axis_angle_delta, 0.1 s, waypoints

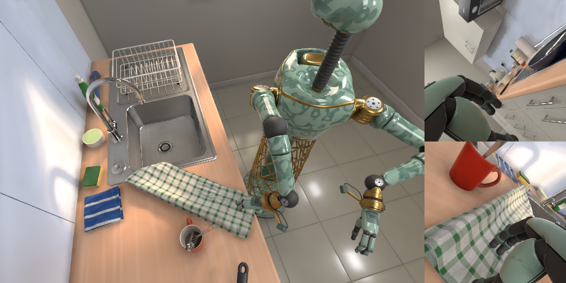R 448 -165 965, 0 -2 -100, -4 -100 2, 46, tips 13 10 105, 18 69 105, 3 69 105. L 494 180 1011, 57 -10 -82, -82 7 -57, 40, tips 13 -13 105, 18 -66 105, 4 -66 105. Camera 691 -212 1771, -54 -16 -83, -22 98 -4

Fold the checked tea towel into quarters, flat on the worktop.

right position: 0.1 0.1 -1.6; rotation: -0.14 -0.90 0.41 0.5; gripper: 4.6; thumb: 0.0 0.0 0.0; index: 0.0 0.0 0.0
left position: 0.0 0.0 0.0; rotation: -0.46 -0.64 -0.62 0.6; gripper: 4.0; thumb: 0.0 0.0 0.0; index: 0.0 0.0 0.0; middle: 0.0 0.0 0.0
